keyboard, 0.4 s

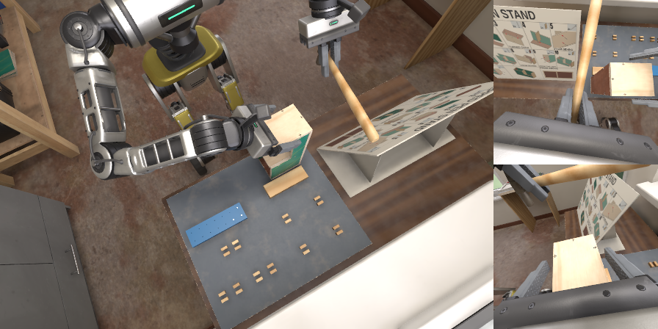R 54 548 299, 72 56 40, 49 0 -87, 102. L 164 487 411, 20 89 -41, -95 8 -31, 13. Base. Camera 806, -6 94 34, 100 6 0

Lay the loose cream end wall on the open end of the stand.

R> a18 r12 s10 L> a65 r3 s69 k1 e2 j5 x13
